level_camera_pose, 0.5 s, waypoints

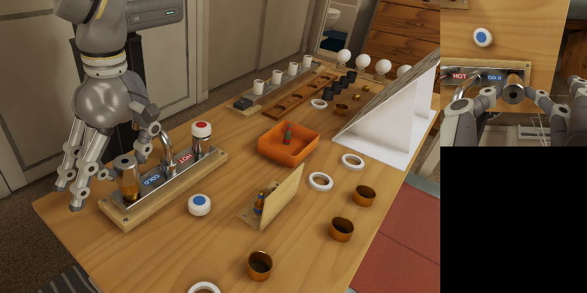R -158 349 410, 0 100 0, -65 0 -76, 39, tips 0 -33 176, 30 107 170, 0 30 178, -30 104 173. Base. Camera 468, 3 60 80, 100 -4 0
R461587352500600500435500424039t500500500i500500500m500500500r500500500 B500500500

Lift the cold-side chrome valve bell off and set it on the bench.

R451582360500600500435500424025t500512497i500489506m500483495r500505497
